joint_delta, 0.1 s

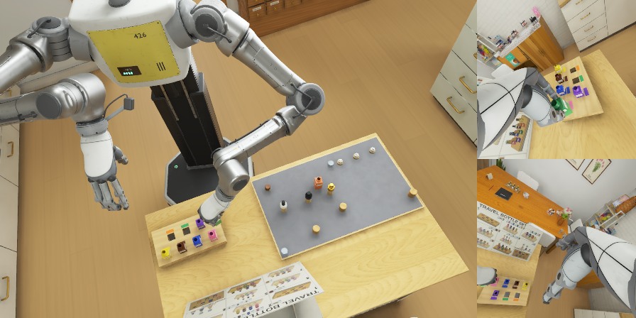R joints 99 42 -65 104 -109 94 -99, 562 11 548, 0 0 -100, 100 0 0, 104, tips 9 -10 133, 25 112 135, 7 113 135, -11 113 131. L joints 24 49 -53 118 45 -52 4, 516 157 139, 0 0 -100, -53 85 0, 11, tips 15 -31 134, 16 -68 135, 7 -48 68, -11 -47 60. Torso joints 875. Base. Camera 951 365 1253, -51 -9 -86, 5 99 -13

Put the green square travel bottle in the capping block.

L554446461479518477470489t501487496i502513496m500500500r500501500 B500500500
